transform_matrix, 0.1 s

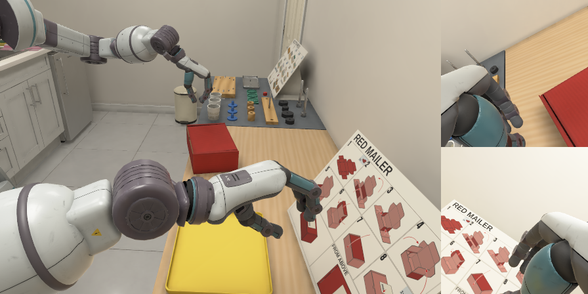R 881 -323 1104, 60 22 -77, 72 27 64, 39, tips 21 28 153, 30 88 154, 5 88 155. L 606 454 1028, 1 -1 -100, -96 -28 -1, 10, tips 21 -43 153, 30 -73 154, 6 -73 154. Base. Camera 796 -752 1460, -7 88 -47, 100 9 3
right matrix: -0.350 0.721 0.598 0.881 0.937 0.274 0.218 -0.323 -0.007 0.636 -0.771 1.104; gripper: 0.039; thumb: 0.021 0.028 0.153; index: 0.030 0.088 0.154; middle: 0.005 0.088 0.155
left matrix: 0.281 -0.960 0.010 0.606 -0.960 -0.281 -0.007 0.454 0.009 -0.008 -1.000 1.028; gripper: 0.010; thumb: 0.021 -0.043 0.153; index: 0.030 -0.073 0.154; middle: 0.006 -0.073 0.154
base: 0.000 0.000 0.000

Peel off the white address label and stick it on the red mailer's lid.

right matrix: -0.325 0.696 0.640 0.901 0.945 0.249 0.210 -0.337 -0.013 0.673 -0.739 1.094
left matrix: 0.281 -0.960 0.011 0.606 -0.960 -0.281 -0.008 0.454 0.011 -0.008 -1.000 1.028
